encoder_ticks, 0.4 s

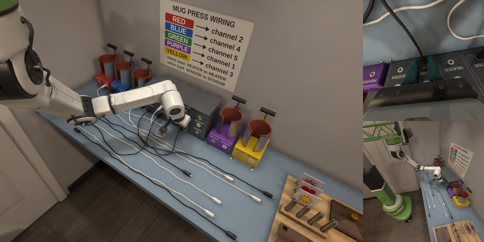R joints -46 36 82 98 -20 -82 -41, 829 -114 47, 43 0 -90, 0 100 0, 25. Torso joints 527. Base. Camera 228 -443 736, 63 36 -69, 55 -83 8
1522,2461,2976,3163,1820,1111,1579,25,527,0,0,2048

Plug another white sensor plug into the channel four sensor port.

1511,2459,2983,3187,1821,1093,1575,27,527,0,0,2048
